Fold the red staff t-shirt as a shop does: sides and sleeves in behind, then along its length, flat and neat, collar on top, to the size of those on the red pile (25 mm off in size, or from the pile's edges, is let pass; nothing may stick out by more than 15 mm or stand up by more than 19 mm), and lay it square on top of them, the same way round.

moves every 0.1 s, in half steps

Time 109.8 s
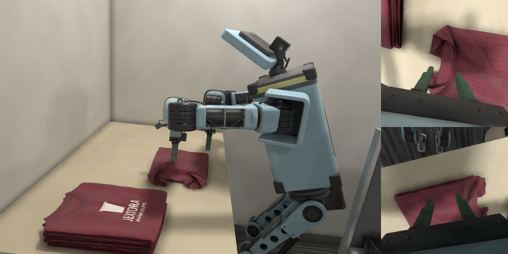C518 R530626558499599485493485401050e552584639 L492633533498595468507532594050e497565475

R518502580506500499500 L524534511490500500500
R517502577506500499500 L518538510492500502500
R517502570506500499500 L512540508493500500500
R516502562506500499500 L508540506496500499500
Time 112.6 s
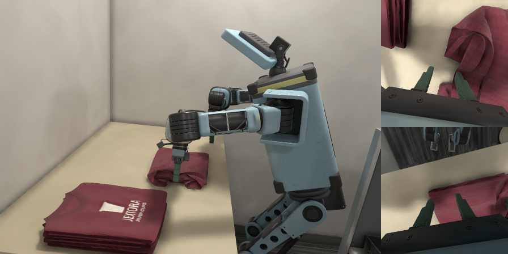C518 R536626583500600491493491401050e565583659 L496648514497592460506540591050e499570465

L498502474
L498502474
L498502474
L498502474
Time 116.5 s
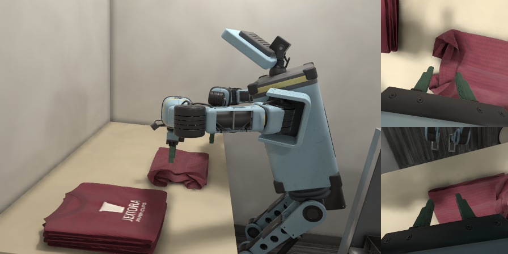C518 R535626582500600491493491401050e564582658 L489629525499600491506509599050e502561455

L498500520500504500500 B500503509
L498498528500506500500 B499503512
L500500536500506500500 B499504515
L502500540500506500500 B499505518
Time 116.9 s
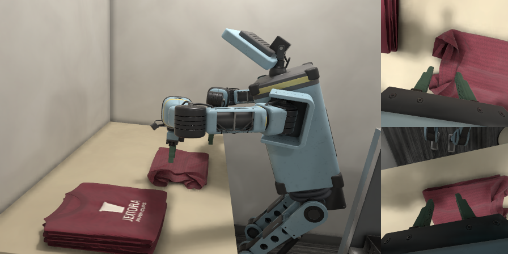C518 R534626578500600491497491400050e560582655 L489629525499600491507509599050e503562455

L499500543500508500500 B500505520
L498500545500508500500 B500506521
L499500550500508500500 B499506522
L501500552500510500500 B499506522
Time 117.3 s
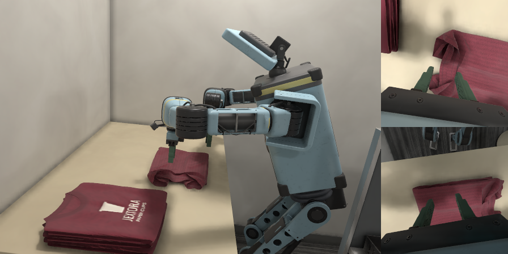C518 R531626570501600491504491400050e552582649 L489629525499600491506509599050e504562455

L501500552500510500500 B499506522
L498500552500508500500e487496547 B499506522
R500500500 L499502548500508500500e488494545 B499506522
L500500546500508500500 B499506521
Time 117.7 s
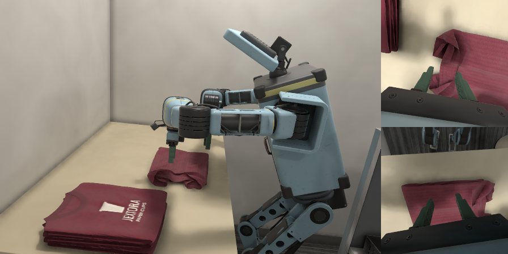C518 R528626562501600491510491401050e545583642 L489629525500600491507509599050e506562455

L499498540502508501500 B499506519
L498500538502506501500 B500505517
L499500533500504500500 B500504515
L499500526500504500500 B500503511
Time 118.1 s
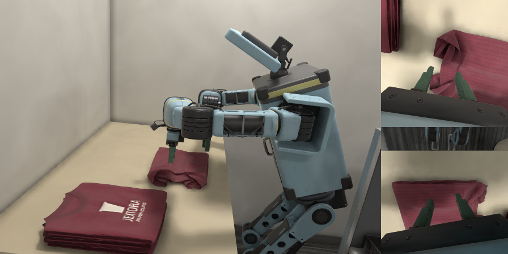C518 R527626556501600492515491401050e539583636 L489629524499600491506509599050e509562455

L499500519500504500500 B499502508
L501500513 B499501506
hold
hold
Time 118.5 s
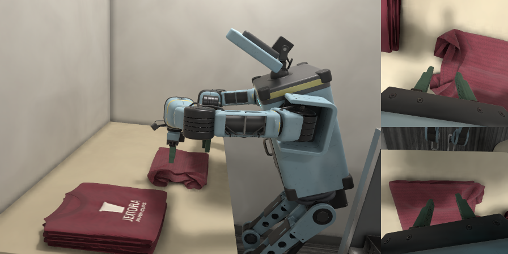C518 R527626554502600491517491402050e537583634 L490629524499600491506509599050e510562455

hold
R497502493502504501462 L492500512500500500462
R494506484503508499500 L486502524503500499500
R489512478504512501500 L478506536506500499500
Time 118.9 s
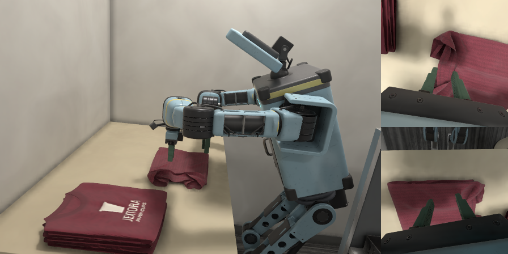C518 R526627552501600493513493401050e536583632 L487629528500600493506507600026e509563458

R485520473504514501500 L473512542506502499500
R483526469506518502500 L470518547507502500500
R481530468507520500500 L470524547507500500500
R479534466507520500500 L473530540507500500500
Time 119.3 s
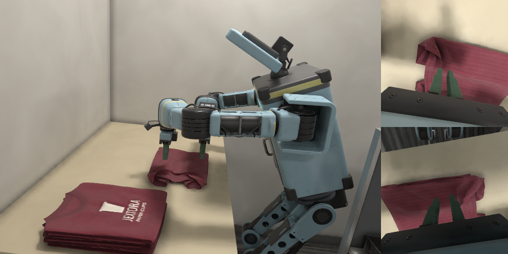C518 R522633545501600498499498400017e533585623 L481633537501600497506503600012e508566467

R479540471506516502500 L477532533507502500500
R481542475503510502500 L481538524
R483540479 L485540519502500501500
R486534485 L490536510
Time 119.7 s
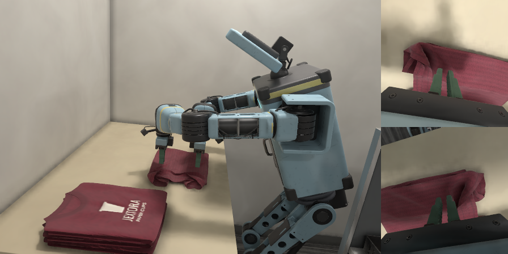C518 R518642540500600500493500400012e532589616 L477641542501600500507500600012e509572473

R490526490 L494528505
R495514494 L498516503
hold
R500500500
hold
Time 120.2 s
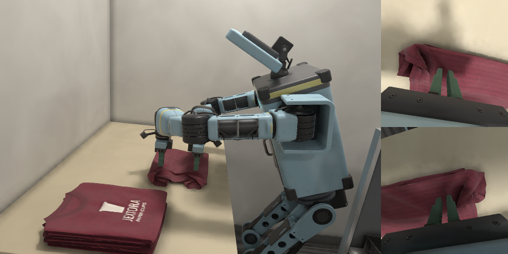C518 R517644539500600500493500400012e532590614 L477644543500600500507500600012e509574475

hold
hold
R499506502 L501506498
R497512501 L501512498
R497516501 L503518499
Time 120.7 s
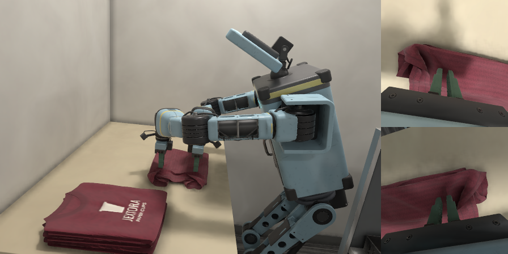C518 R517646539500600500493500400012e533591615 L477646543500600500507500600012e509574474

R497518498 L503520499
R497520498 L503520499
R498518496 L501516496
R500512493 L500508490
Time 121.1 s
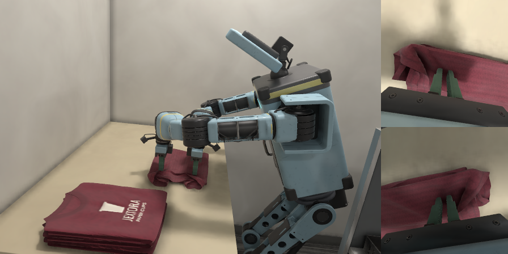C518 R516650538500600500493500400012e533593614 L478650542500600500507500600012e509576474

R501506488 L499504484
R501502481 L498502479
R501502477 L495502475
R503502475 L494502474
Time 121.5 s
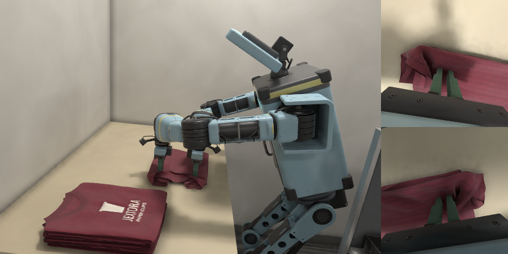C518 R517650534500600500493500400012e533593610 L477650537500600500507500600012e509576471

R503500475 L495500475
R504500476 L494500477
R505500479 L493500478
R507502478 L491500477
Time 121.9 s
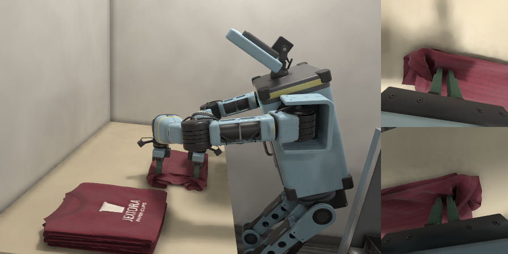C518 R518650529500600500493500400012e532594606 L476650532500600500507500600012e509576466

R507500478 L490500479
R507500478 L490500479
R507500478 L490500479
R507502478 L490502479
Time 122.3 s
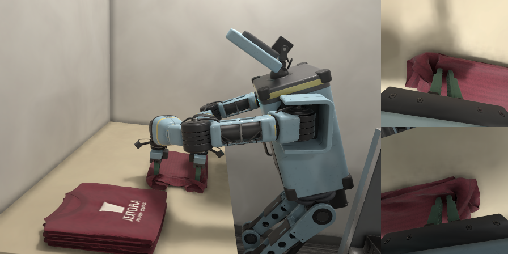C518 R519650525500600500493500400012e532594601 L474650528500600500507500600012e510576463

R507500478 L490502479
R507500478 L491502477
R507502478 L491500477
R507502478 L492502480
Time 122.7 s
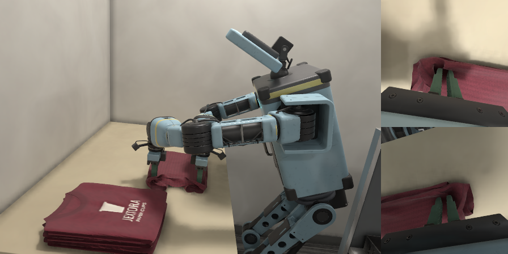C518 R521651520500600500493500400012e532595597 L472650523500600500507500600012e510576460

R505502479 L490502479
R505502479 L491502477
R506502477 L491502477
R506502477 L493502478
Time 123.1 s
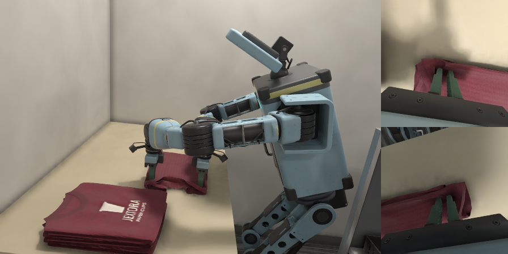C518 R522651515500600500493500400012e532595593 L470651519500600500507500600012e511576457

R506502477 L493502478
R505502479 L493502478
R506502477 L493502478
R505502479 L491502477
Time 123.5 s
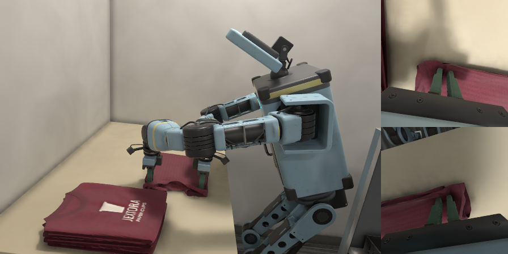C518 R523651512499600500493500400012e532595588 L469651514500600500507500600012e511576453

R506502477 L493502478
R503502478 L494502477
R503502478 L494502477
R504502481 L495500479
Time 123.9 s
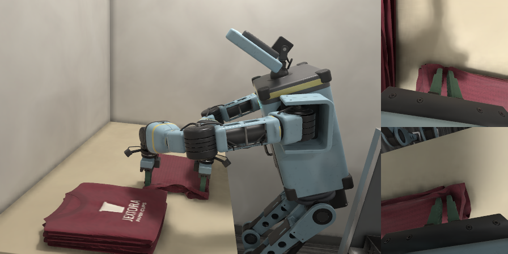C518 R524651507499600500493500400012e533595583 L467651509500600500507500600012e512576450

R502502482 L495500482e502492489
R503500485 L496500485
R502502489 L498500489
R502502494 L499502494
